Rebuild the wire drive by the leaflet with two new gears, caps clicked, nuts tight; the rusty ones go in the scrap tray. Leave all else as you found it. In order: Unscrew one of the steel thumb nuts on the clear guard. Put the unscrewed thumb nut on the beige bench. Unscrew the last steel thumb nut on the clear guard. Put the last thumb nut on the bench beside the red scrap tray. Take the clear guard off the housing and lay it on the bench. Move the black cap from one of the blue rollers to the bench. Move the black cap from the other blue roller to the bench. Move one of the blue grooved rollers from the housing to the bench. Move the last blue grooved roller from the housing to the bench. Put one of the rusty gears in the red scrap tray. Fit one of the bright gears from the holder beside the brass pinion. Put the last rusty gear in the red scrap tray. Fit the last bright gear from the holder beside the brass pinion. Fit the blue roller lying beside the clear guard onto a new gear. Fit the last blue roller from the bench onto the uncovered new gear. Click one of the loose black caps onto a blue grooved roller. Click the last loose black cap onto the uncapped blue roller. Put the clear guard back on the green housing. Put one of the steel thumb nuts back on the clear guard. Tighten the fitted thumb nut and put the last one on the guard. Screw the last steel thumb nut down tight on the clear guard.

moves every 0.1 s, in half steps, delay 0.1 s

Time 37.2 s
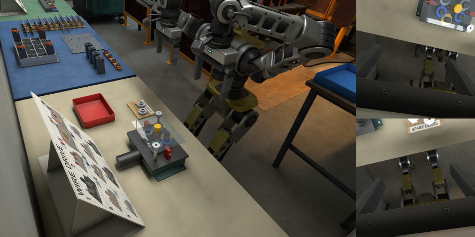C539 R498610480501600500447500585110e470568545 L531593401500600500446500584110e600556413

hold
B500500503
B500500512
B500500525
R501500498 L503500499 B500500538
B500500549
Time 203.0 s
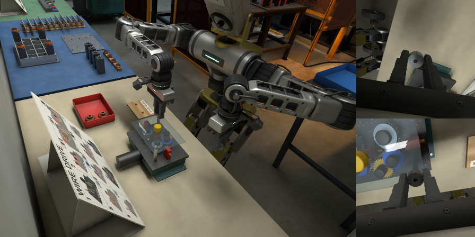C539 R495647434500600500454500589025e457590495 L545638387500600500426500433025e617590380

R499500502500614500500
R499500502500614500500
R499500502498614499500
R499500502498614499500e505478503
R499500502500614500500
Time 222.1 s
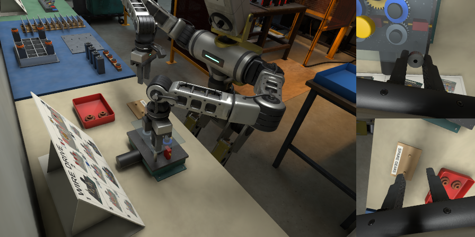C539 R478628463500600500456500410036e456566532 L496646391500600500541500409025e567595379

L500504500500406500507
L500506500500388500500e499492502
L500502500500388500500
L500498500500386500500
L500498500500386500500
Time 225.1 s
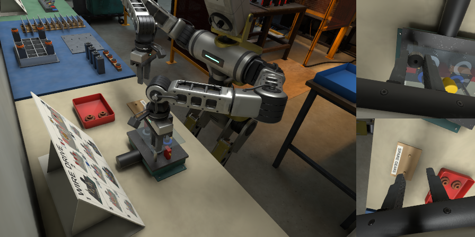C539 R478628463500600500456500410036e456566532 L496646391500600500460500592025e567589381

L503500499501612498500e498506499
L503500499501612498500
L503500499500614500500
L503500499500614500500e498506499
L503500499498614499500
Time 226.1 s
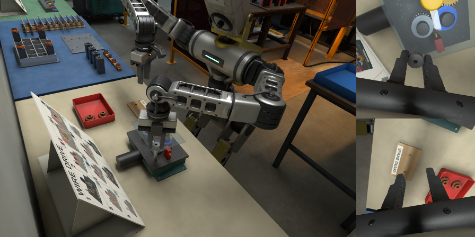C539 R478628463500600500456500410036e456566532 L496646391500600500599500489025e567594380

L501500498500614500500
L501500498500614500500
L501500498500606500500e500502500
L500500500500566500500
L500500500500524500500
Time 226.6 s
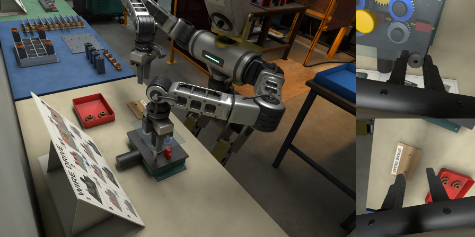C539 R478628463500600500456500410036e456566532 L496646391500600500545500411025e567596379

hold
hold
L500500500500454500510
L500500500500408500507
L500500500500388500500e499490502
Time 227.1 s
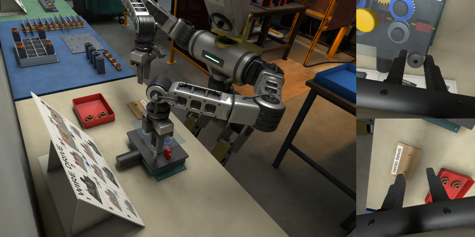C539 R478628463500600500456500410036e456566532 L496646391500600500561500421035e567595379

L500500500500386500500
L500498500498386499500
L500500500500386500500
L500500500500386500500e502490501
L500500500500388500500
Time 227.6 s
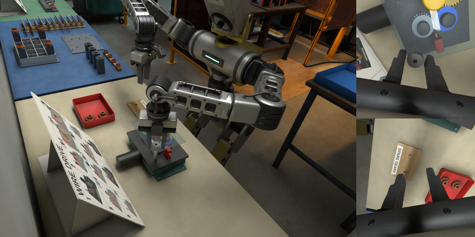C539 R478628463500600500456500410036e456566532 L496646391500600500599500513032e567594380

L500500500500388500500
L500500500500386500500e499492502
L500500500498386499500
L500498500498386499500
L500500500500386500500e502492501
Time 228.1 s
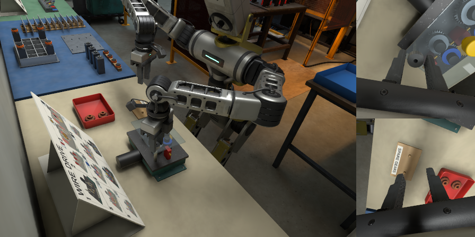C539 R478628463500600500456500410036e456566532 L496646391501600500538500592032e567592380

L500500500499388502500
L500500500499388502500
L500500500500386500500e501488503
L500500500500386500500
L500500500500386500500
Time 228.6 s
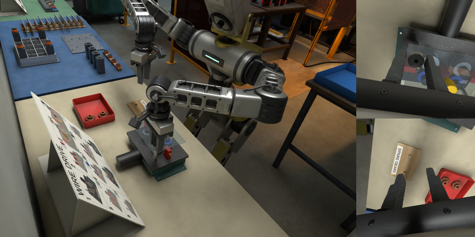C539 R478628463500600500456500410036e456566532 L496646390500600500439500579032e567590381

L500500500500388500500e501490503
L500500500500388500500
L500500500499386502500
L500500500499402502488e501488503
L500500500500480500500
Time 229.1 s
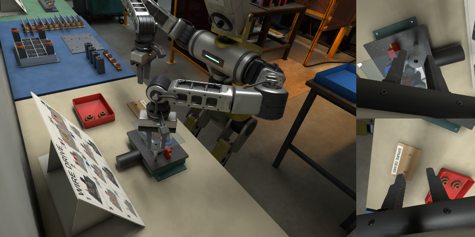C539 R478628463500600500456500410036e456566532 L496646391500600500401500488032e567587381

L500500500500564500500
L502500501500604500500
L502500501501612498500e501506498
L502500501501614498494
L502500501501614498500
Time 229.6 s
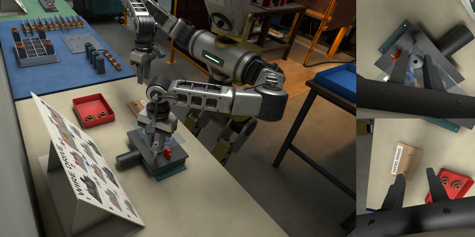C539 R478628463500600500456500410036e456566532 L496646390500600500413500550025e567588381

L502500501501614498500e498508499
L502500501500614500500
L502500501500614500500
L503500499501614498500e498506499
L503500499501614498500
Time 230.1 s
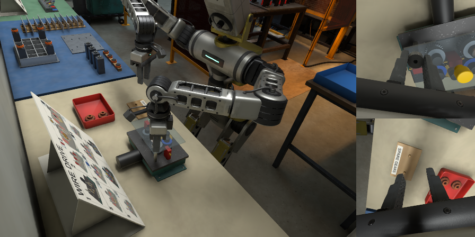C539 R478628463500600500456500410036e456566532 L496646391500600500501500600025e567591380

L503500499500614500500
L503500499500612500500
L503500499498612499500e498506499
L501500498498614499500
L501500498501614498500e497502501
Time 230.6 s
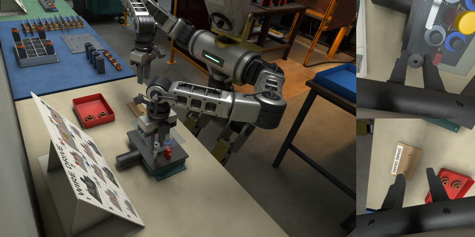C539 R478628463500600500456500410036e456566532 L496646391500600500587500550025e567593380

L501500498501614498500
L501500498500614500500
L501500498500612500500e500502500
L501500498500612500500
L501500498500614500500
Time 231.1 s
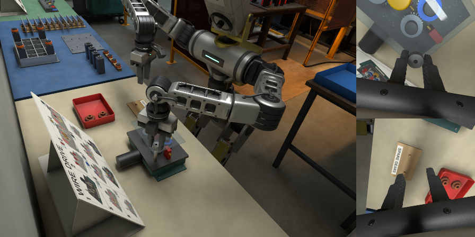C539 R478628463500600500456500410036e456566532 L496646391500600500586500450025e567595380

L501500498500606500500
L500500500500566500500
L500500500500526500500
hold
hold
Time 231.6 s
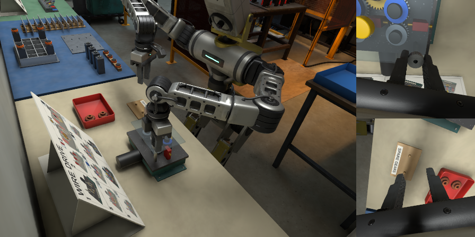C539 R478628463500600500456500410036e456566532 L496646391500600500541500409025e567596379

L500500500500452500510e502490501
L500500500500406500507
L500498500500388500500
L500500500500386500500e502490501
L500500500500386500500
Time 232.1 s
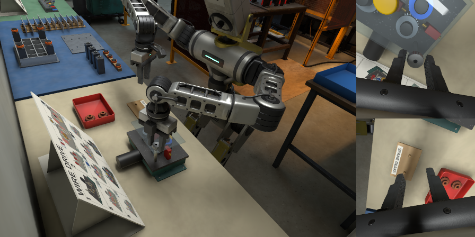C539 R478628463500600500456500410036e456566532 L496646391500600500588500452032e567595380

L500500500498388499500
L500500500498388499500
L500500500500386500500e502490501
L500500500499386502500
L500500500500386500500
